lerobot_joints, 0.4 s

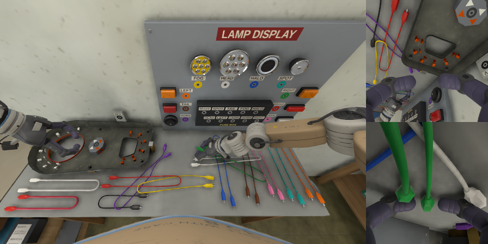R joints 71 26 -118 91 -15 -19 -4, 426 -79 851, 34 48 -81, -82 57 0, 25, tips 0 -21 130, 0 20 130. L joints 128 81 -124 127 -64 13 -12, 331 343 1074, 22 -38 -90, 87 50 0, 26, tips 0 22 130, 0 -21 131. Torso joints 604. Base. Head 0 50. Camera 93 2 1469, 64 0 -77, 0 -100 0
{"right_j1.pos": 71.4, "right_j2.pos": 26.0, "right_j3.pos": -118.5, "right_j4.pos": 90.8, "right_j5.pos": -14.9, "right_j6.pos": -18.9, "right_j7.pos": -4.0, "right_grip.pos": 20, "right_thumb_x.pos": 0.0, "right_thumb_y.pos": -21.4, "right_thumb_z.pos": 129.6, "right_index_x.pos": 0.0, "right_index_y.pos": 20.5, "right_index_z.pos": 130.1, "left_j1.pos": 128.2, "left_j2.pos": 80.8, "left_j3.pos": -123.7, "left_j4.pos": 126.5, "left_j5.pos": -64.0, "left_j6.pos": 12.9, "left_j7.pos": -11.6, "left_grip.pos": 21, "left_thumb_x.pos": 0.0, "left_thumb_y.pos": 22.0, "left_thumb_z.pos": 130.3, "left_index_x.pos": 0.0, "left_index_y.pos": -20.9, "left_index_z.pos": 130.5, "t1.pos": 604.4, "forward.pos": 0.0, "left.pos": 0.0, "turn_left.pos": 0.0, "pan.pos": 0.0, "tilt.pos": 50.4}

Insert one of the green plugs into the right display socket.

{"right_j1.pos": 70.9, "right_j2.pos": 25.9, "right_j3.pos": -118.6, "right_j4.pos": 90.4, "right_j5.pos": -14.5, "right_j6.pos": -18.9, "right_j7.pos": -4.3, "right_grip.pos": 12, "right_thumb_x.pos": 0.0, "right_thumb_y.pos": -16.4, "right_thumb_z.pos": 130.6, "right_index_x.pos": 0.0, "right_index_y.pos": 14.9, "right_index_z.pos": 130.5, "left_j1.pos": 128.1, "left_j2.pos": 80.7, "left_j3.pos": -123.7, "left_j4.pos": 126.5, "left_j5.pos": -64.0, "left_j6.pos": 12.9, "left_j7.pos": -11.6, "left_grip.pos": 21, "left_thumb_x.pos": 0.0, "left_thumb_y.pos": 22.0, "left_thumb_z.pos": 130.2, "left_index_x.pos": 0.0, "left_index_y.pos": -20.9, "left_index_z.pos": 130.2, "t1.pos": 604.3, "forward.pos": 0.1, "left.pos": 0.1, "turn_left.pos": 0.0, "pan.pos": 0.1, "tilt.pos": 50.4}
